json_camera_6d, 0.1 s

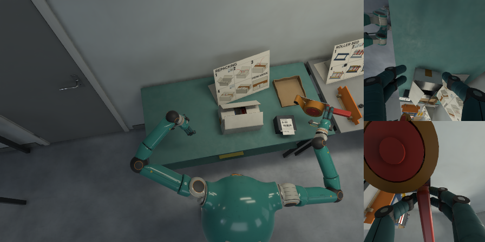R 881 -67 1438, 45 -82 34, -25 -48 -84, 16, tips 0 -17 145, 12 15 147, -12 16 146. L 50 31 1470, 43 22 88, -34 -86 38, 69, tips 0 43 146, 12 -43 146, -12 -43 146. Base. Camera 1595, -3 -39 -92
{"right": {"position": [0.881, -0.067, 1.438], "rotation": [-0.855, -0.297, 0.425, -0.250, -0.481, -0.840], "gripper": 0.016, "thumb": [0.000, -0.017, 0.145], "index": [0.012, 0.015, 0.147], "middle": [-0.012, 0.016, 0.146]}, "left": {"position": [0.050, 0.031, 1.470], "rotation": [-0.840, 0.456, 0.294, -0.336, -0.862, 0.379], "gripper": 0.069, "thumb": [0.000, 0.043, 0.146], "index": [0.012, -0.043, 0.146], "middle": [-0.012, -0.043, 0.146]}, "base": [0.000, 0.000, 0.000]}

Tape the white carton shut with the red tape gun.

{"right": {"position": [0.878, -0.068, 1.440], "rotation": [-0.861, -0.289, 0.418, -0.249, -0.477, -0.843], "gripper": 0.001, "thumb": [0.000, 0.007, 0.132], "index": [0.012, -0.004, 0.139], "middle": [-0.012, -0.003, 0.138]}, "left": {"position": [0.057, 0.029, 1.471], "rotation": [-0.840, 0.459, 0.287, -0.340, -0.860, 0.381], "gripper": 0.069, "thumb": [0.000, 0.043, 0.146], "index": [0.012, -0.043, 0.146], "middle": [-0.012, -0.043, 0.146]}, "base": [0.000, 0.000, 0.000]}
